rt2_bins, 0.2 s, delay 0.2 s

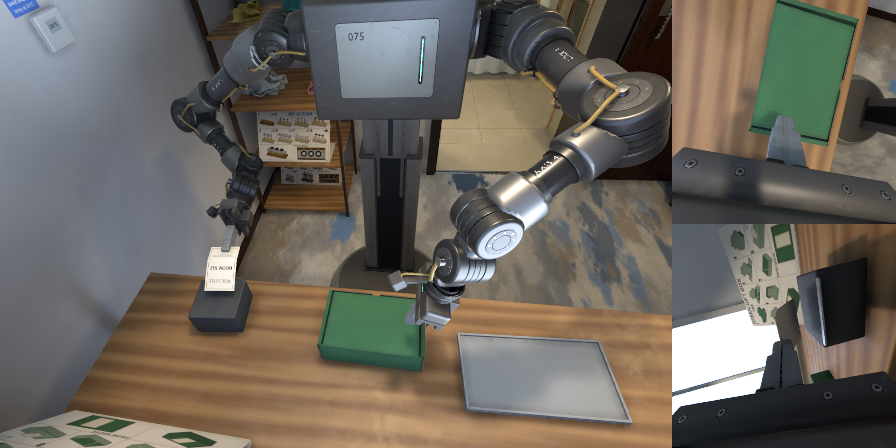R 423 -382 141, 99 9 -14, -14 -1 -99, 0. L 571 81 145, 0 -34 -94, -100 1 0, 0. Base. Camera 949 57 817, -67 -18 -72, -16 98 -10

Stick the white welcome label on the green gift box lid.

0 136 163 128 128 128 126 254 128 128 128 128 128 128 254 128 128 128
